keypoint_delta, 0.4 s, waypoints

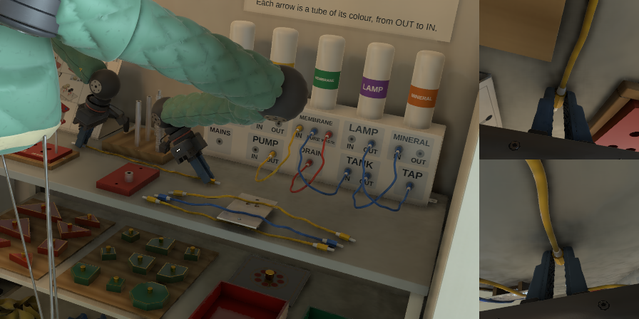R -24 679 1560, 60 76 -24, 37 0 93, 14. L -412 678 1741, -35 93 13, -37 -1 -93, 13. Base. Camera 1535, 3 37 93, 100 -9 0

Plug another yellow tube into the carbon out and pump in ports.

R499376465512500529498500505 L505380467506500521500500496 B500500499
